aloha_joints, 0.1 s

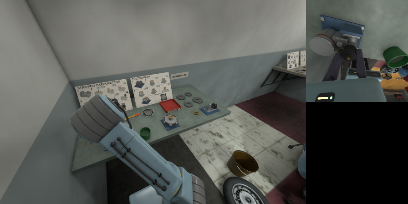R joints -53 39 -43 104 18 58 134, 519 202 901, 1 0 -100, 43 -90 0, 37. Torso joints 465. Camera 21 151 1468, 74 -31 -60, -38 -92 0
[-0.931, 0.676, -0.745, 1.822, 0.319, 1.010, 2.334, 0.51, 0.465]

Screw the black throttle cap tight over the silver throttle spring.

[-0.976, 0.691, -0.805, 1.836, 0.360, 1.037, 2.488, 0.01, 0.466]
